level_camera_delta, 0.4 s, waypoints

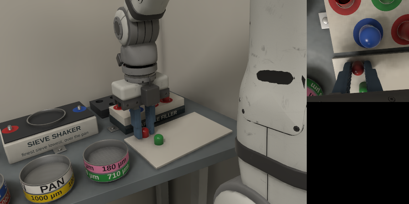R -35 285 487, 0 100 0, 83 0 56, 21. Camera 305, -2 41 91, 100 5 0

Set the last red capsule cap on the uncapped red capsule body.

R489436516503500501497
